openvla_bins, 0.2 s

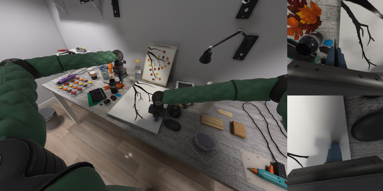R 91 172 723, 0 75 66, 91 27 -31, 0. L -192 -131 870, 0 75 66, 81 39 -44, 7. Base. Head 21 41. Camera 1396, 0 -75 -66

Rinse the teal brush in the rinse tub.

128 128 128 128 128 128 1 100 147 110 128 128 128 0 128 128 128 128 128
